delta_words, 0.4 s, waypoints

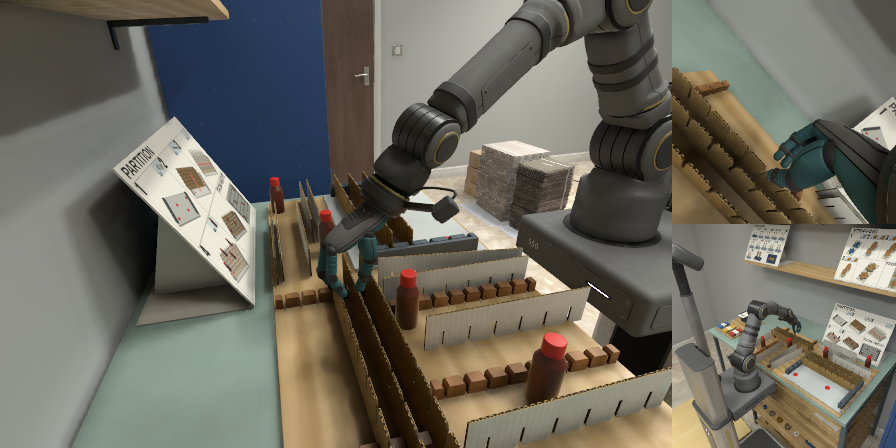R 5 296 412, 1 100 0, -97 1 -24, 12, tips 12 27 105, 18 51 105, 3 52 105. Base. Camera 402, -2 44 90, 100 5 0

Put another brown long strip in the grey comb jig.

R left 4 down 12 near 19 tipleft 1 close 1t500500500i500500500m500500500 B500500500
